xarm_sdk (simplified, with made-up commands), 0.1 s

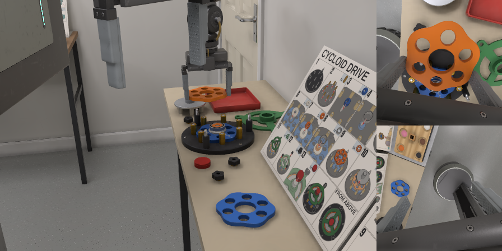R 394 -202 378, 0 0 -100, -65 -76 0, 110. L 388 507 103, 0 -1 -100, 97 24 0, 109. Base. Camera 491 -701 511, -12 91 -38, 99 11 -5
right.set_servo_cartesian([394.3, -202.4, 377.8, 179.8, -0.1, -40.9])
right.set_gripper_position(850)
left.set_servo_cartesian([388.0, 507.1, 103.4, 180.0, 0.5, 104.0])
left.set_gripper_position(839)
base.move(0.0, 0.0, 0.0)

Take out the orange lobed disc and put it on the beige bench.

right.set_servo_cartesian([394.7, -203.2, 377.6, 179.8, -0.1, -40.9])
left.set_servo_cartesian([368.2, 561.0, 99.3, 179.9, 0.2, 104.0])
left.set_gripper_position(541)
